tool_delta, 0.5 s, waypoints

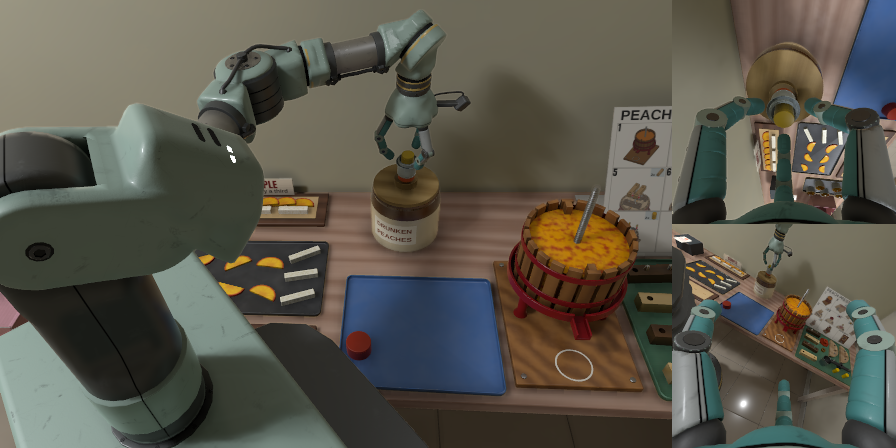R 303 392 103, -12 33 94, 99 11 9, 142, tips 0 -82 147, 71 41 147, -71 41 147. L 99 605 815, -2 100 8, 46 8 -88, 52, tips 0 35 146, 29 -17 146, -30 -17 147. Base. Camera 1606, -5 70 72, 100 7 0

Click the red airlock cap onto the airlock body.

R500500500500500500500 L495503486500500500505t500502500i503499500m498498500 B500500500
